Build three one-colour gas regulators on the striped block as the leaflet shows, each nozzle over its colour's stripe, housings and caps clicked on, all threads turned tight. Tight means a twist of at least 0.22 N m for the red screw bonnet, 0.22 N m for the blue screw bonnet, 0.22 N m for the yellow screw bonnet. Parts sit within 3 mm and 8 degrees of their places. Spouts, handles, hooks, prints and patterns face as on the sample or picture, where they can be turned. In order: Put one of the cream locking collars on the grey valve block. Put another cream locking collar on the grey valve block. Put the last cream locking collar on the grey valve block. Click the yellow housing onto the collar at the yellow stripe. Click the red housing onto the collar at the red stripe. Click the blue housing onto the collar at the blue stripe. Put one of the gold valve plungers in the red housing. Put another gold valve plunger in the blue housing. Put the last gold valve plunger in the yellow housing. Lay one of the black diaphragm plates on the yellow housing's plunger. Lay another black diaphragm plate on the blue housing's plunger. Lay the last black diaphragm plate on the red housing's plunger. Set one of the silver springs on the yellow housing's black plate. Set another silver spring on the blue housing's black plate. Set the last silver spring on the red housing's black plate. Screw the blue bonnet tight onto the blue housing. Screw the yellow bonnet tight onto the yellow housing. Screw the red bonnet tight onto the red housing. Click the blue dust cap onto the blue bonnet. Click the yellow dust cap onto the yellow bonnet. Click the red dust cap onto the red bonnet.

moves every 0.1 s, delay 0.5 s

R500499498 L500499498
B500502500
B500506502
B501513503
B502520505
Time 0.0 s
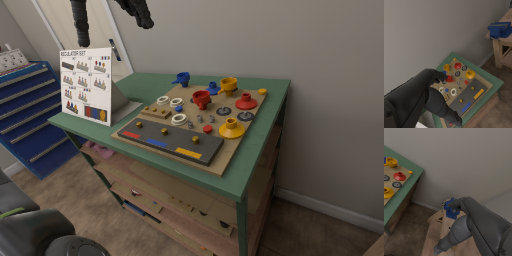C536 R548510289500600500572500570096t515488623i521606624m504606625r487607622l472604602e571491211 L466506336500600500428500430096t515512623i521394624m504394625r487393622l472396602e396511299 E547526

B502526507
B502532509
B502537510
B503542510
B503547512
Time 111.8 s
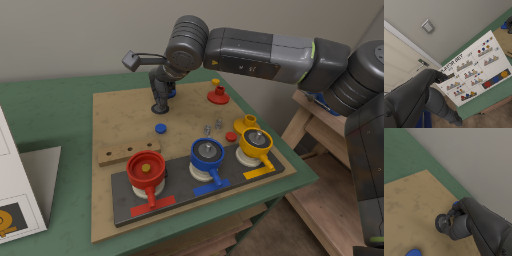C543 R483578357500600500450500586003t515534624i516560625m507543575r490540566l479539560e572529315 L386504241500600500536500407096t515512623i521394624m504394625r487393622l472396602e392509162 E478530

Ri501492497l501500497
R501496499m500500497r500500497
R502490499m500500497r500500497l501501498
R502483493m500500497r500500497l500500498
R502478483m500500497r500500497l500500498
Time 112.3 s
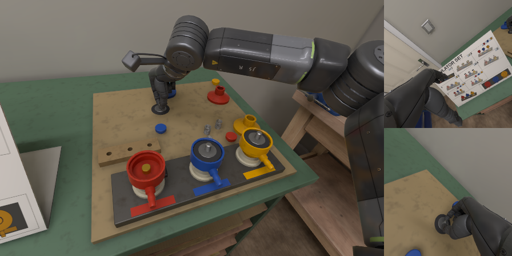C543 R483578357500600500450500586000t515535624i516558625m507544574r490540566l479539559e572529315 L386504241500600500536500407096t515512623i521394624m504394625r487393622l472396602e391509162 E478530

R502476469m500500497r500500497l500500498
R503477457
R503479449m500500497r500501498l500501498
R503480448e505481490
R503480448m500500497r500501498l500501498e503479489
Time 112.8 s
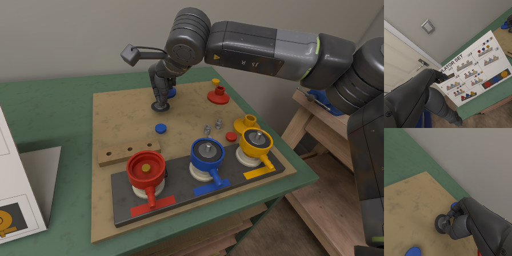C543 R483574355500600500450500586000t515536624i516557625m507544569r490540561l479540555e573528314 L386504241500600500536500407096t515512623i521394624m504394625r487393622l472396602e392509162 E478530

R503480448
R503480447
R503480447m500501498r499502499l500501499
R503481447
R503484448499501500500e492476487
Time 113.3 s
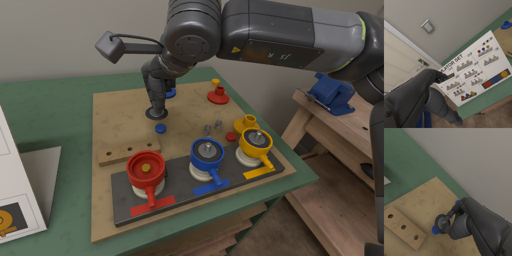C543 R484563333500600501450499587000t515536624i516557625m507544565r491540558l479540552e576520311 L386504241500600500536500407096t515512623i521394624m504394625r487393622l472396602e391509162 E478530

R503493455e491479488
R503504468
R502511484
R501509495
R501505499
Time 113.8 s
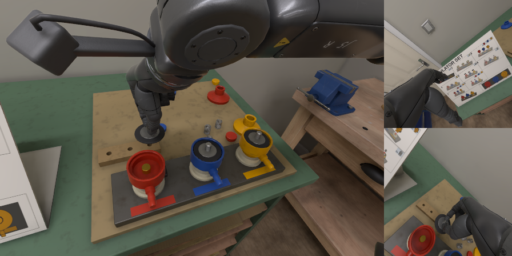C543 R485553306500600501450499587000t515536624i516557625m507545562r490542556l478542551e575510305 L386504241500600500536500407096t515512623i521394624m504394625r487393622l472396602e391509162 E478530

R501502500
hold
hold
hold
hold
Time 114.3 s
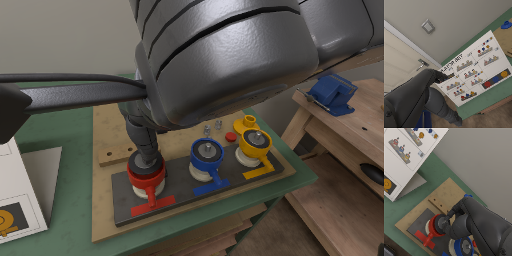C543 R485556295500600500451500587000t515536624i516557625m507545562r490542556l478542551e572505303 L386504241500600500536500407096t515512623i521394624m504394625r487393622l472396602e391509163 E478530

hold
R501503499
R501506499
R501508499
R501506500
R501504500
hold
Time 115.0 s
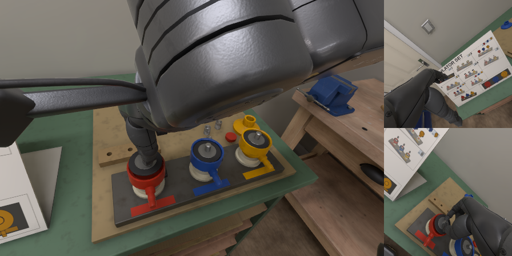C543 R485557295500600500451500587000t515536624i516557625m507545562r490542556l478542551e572506303 L386504241500600500536500407096t515512623i521394624m504394625r487393622l472396602e391509163 E478530

hold
hold
R502499500500498500500t500504499i501496499
R502499500500497500500t500501500i500499500
Rt500499500i500501500
